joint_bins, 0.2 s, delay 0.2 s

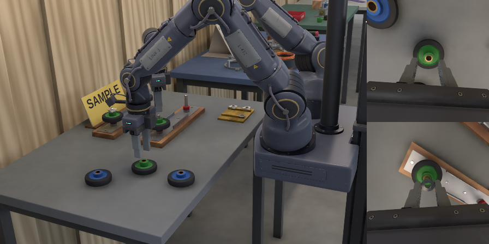R joints -45 62 -15 63 -3 68 2, 502 120 114, 0 0 -100, 59 -81 0, 26. L joints 18 26 1 104 -26 48 0, 434 345 68, 0 -1 -100, 0 -100 1, 40. Torso joints 529. Base. Camera -242 1398 657, 42 -82 -38, -90 -44 -4

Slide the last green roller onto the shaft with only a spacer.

128 128 128 128 128 128 128 0 128 128 128 128 128 128 128 92 128 128 128 128
